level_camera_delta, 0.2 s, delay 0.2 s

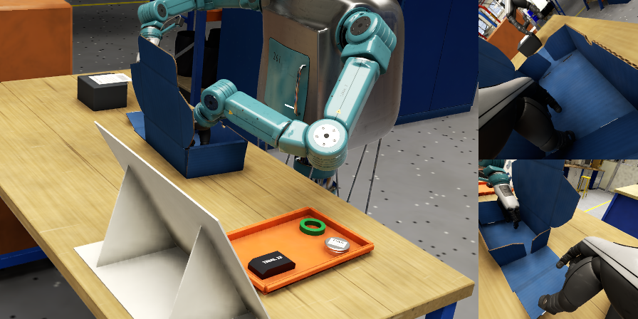R -168 661 2001, 44 88 -17, -53 11 -84, 37, tips 15 11 124, 16 83 126, 6 43 74. L -49 747 1707, 1 100 -2, 64 -2 -77, 24, tips 15 -19 124, 15 -74 125, 6 -43 74. Base. Camera 765, 4 40 92, 100 -9 0

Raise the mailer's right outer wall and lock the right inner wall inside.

R482527541527484518498t500500500i499498500m500500500 L501507500499500498488t501491499i501508499m500500497 B500500500
